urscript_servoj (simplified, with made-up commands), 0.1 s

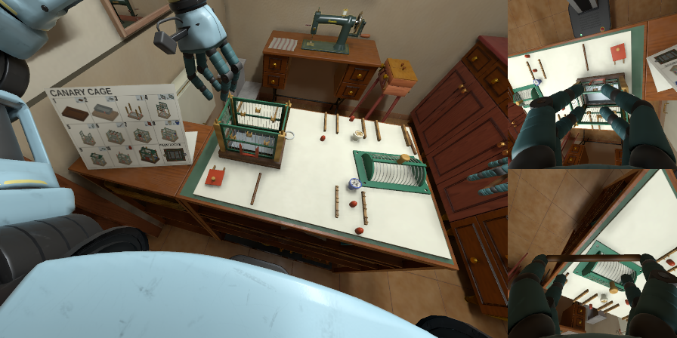R joints 108 74 -111 63 -74 83 37, 499 -550 171, 15 15 -98, -64 76 2, 112, tips 18 -68 130, 19 72 128, -19 53 135, -19 -50 136. L joints 120 50 -93 98 122 -99 -48, 439 172 345, -5 -21 -98, 18 96 -22, 23, tips 19 20 131, 19 -19 131, -19 -20 131, -19 19 131. Torso joints 737. Base. Head 14 57. Camera 121 16 563, 52 13 -84, 24 -97 0
right: servoj([1.8884, 1.2857, -1.9303, 1.0934, -1.2874, 1.4403, 0.6512])
right: rq_move(0)
right: set_thumb([0.018, -0.068, 0.130])
right: set_index([0.019, 0.072, 0.128])
right: set_middle([-0.019, 0.053, 0.135])
right: set_ring([-0.019, -0.050, 0.136])
left: servoj([2.0933, 0.8668, -1.6235, 1.7045, 2.1321, -1.7205, -0.8355])
left: rq_move(203)
left: set_thumb([0.019, 0.020, 0.131])
left: set_index([0.019, -0.019, 0.131])
left: set_middle([-0.019, -0.020, 0.131])
left: set_ring([-0.019, 0.019, 0.131])
set_torso([0.737])
set_base([0.000, 0.000, 0.0000])
set_head([0.2460, 1.0000])

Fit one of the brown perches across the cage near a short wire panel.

right: servoj([1.8734, 1.2663, -1.9005, 1.2633, -1.2096, 1.3958, 0.6655])
right: rq_move(5)
right: set_thumb([0.018, -0.057, 0.133])
right: set_index([0.019, 0.054, 0.134])
right: set_middle([-0.019, 0.054, 0.134])
left: servoj([1.9797, 0.7206, -1.6224, 1.6038, 2.1846, -1.4926, -0.8213])
left: rq_move(204)
left: set_thumb([0.019, 0.019, 0.131])
set_base([0.000, 0.000, -0.0002])
